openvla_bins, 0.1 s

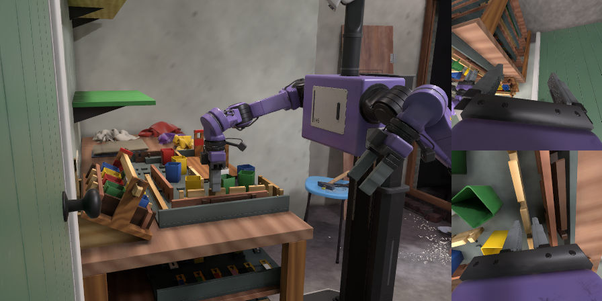R -35 116 1246, -1 97 23, 23 22 -95, 24. L 308 67 875, -57 79 23, -8 22 -97, 94. Base. Camera 470, 1 -97 -23

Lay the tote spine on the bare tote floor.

128 131 128 128 128 128 65 128 128 128 128 128 128 255 128 128 128
